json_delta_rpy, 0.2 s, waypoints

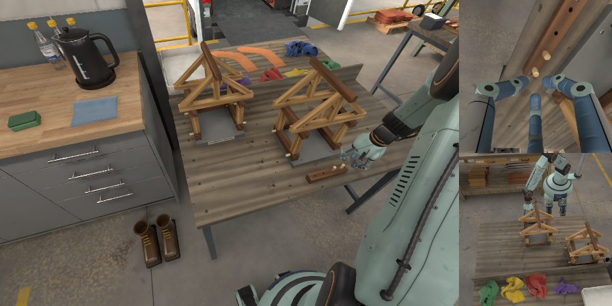R 345 -381 885, 19 -1 -98, 98 0 19, 24, tips 0 -20 147, 17 10 146, -18 10 146. Base. Head -17 53. Camera 43 188 1526, 58 -18 -80, -30 -96 0

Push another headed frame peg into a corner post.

{"arm": {"position": {"x": 4.8, "y": -1.5, "z": -25.0}, "grip": 0.18, "thumb": {"thumb_x": 0.0, "thumb_y": -0.7, "thumb_z": -1.0}, "index": {"index_x": 1.0, "index_y": 1.0, "index_z": 0.0}, "middle": {"middle_x": -0.2, "middle_y": 0.0, "middle_z": 0.1}}, "base": {"forward": 0.4, "left": -0.5, "turn_left": 0.0}, "head": {"pan": 0.1, "tilt": 0.0}}
